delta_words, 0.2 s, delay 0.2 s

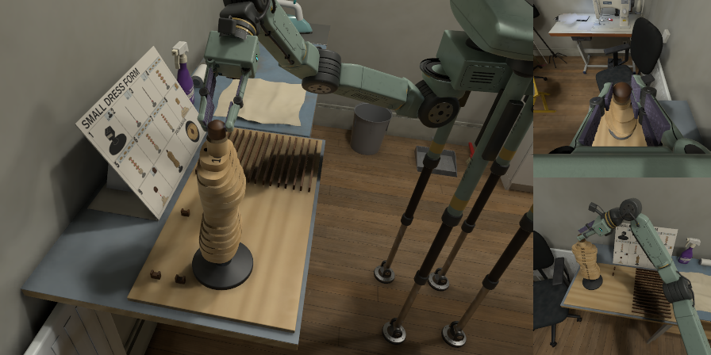R -64 367 570, -16 55 -82, -98 0 18, 29. Base. Camera 756, 3 65 76, 100 -4 0

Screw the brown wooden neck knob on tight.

R right 4 down 1 near 2 cw 32 close 3 B500500500
